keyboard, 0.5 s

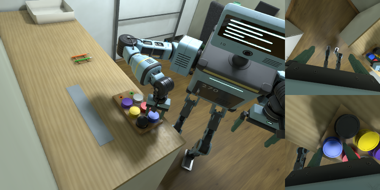R 180 743 615, -1 100 0, -99 -1 17, 64. L 477 510 373, 0 100 0, -90 0 44, 110. Base. Camera 791, 11 70 71, 99 -16 0

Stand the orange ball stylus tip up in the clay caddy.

R> a18 r29 w13 k1 e5 j1 x1
